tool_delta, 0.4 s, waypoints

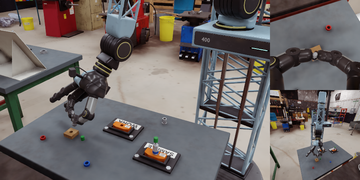R -214 435 650, -54 76 -36, -58 -3 82, 6, tips 0 -16 157, 30 116 164, 0 13 159, -30 116 164. Camera 1353, -1 46 89, 100 2 0

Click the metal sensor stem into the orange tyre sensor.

R450453426501499500494t500503499i500489507m500497498r500489507
